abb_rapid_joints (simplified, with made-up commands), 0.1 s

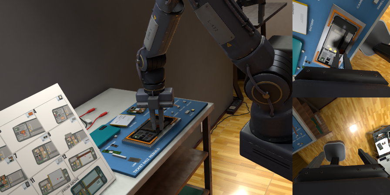R joints -15 16 1 92 -20 78 21, 439 -182 265, 0 0 -100, 0 -100 0, 110. L joints 30 21 9 118 -37 38 -37, 363 344 50, 0 0 -100, -70 -72 0, 12. Torso joints 512. Base. Camera -434 877 557, 78 -49 -39, -57 -82 -10
T_ROB_R: MoveAbsJ [-14.7,16.3,0.6,92.3,-20.0,77.6,20.7], v10, fine, tool0;
T_ROB_R: g_MoveTo 110.0;
T_ROB_L: MoveAbsJ [30.0,21.4,9.2,118.4,-36.8,38.5,-37.2], v10, fine, tool0;
T_ROB_L: g_MoveTo 12.0;
Set_torso [511.8];
Set_base [0.0,0.0,0.0];

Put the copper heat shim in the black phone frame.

T_ROB_L: MoveAbsJ [38.2,21.4,12.5,115.5,-36.2,39.9,-61.1], v400, fine, tool0;
T_ROB_L: g_MoveTo 9.9;
